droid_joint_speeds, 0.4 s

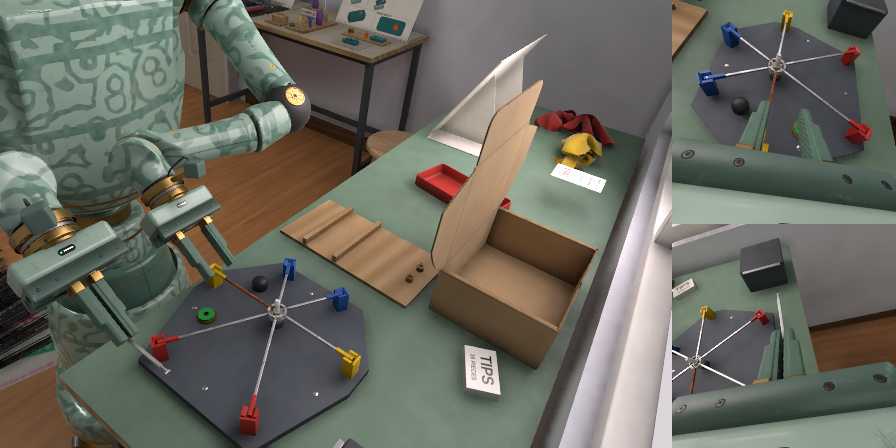R joints 53 63 -71 135 31 -84 -76, 495 -248 160, 82 0 -57, 0 -100 -1, 3. L joints 64 4 -101 107 48 -129 -32, 432 -50 88, 80 -1 -61, 0 -100 1, 34. Torso joints 298. Base. Camera 863 -413 596, -42 68 -60, 81 58 9

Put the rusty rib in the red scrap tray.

[0.00, 0.00, 0.00, 0.00, 0.00, 0.00, 0.00, 1.00, 0.03, 0.14, -0.06, 0.08, -0.06, 0.14, -0.04, 0.73, 0.000, 0.000, 0.000, 0.000]
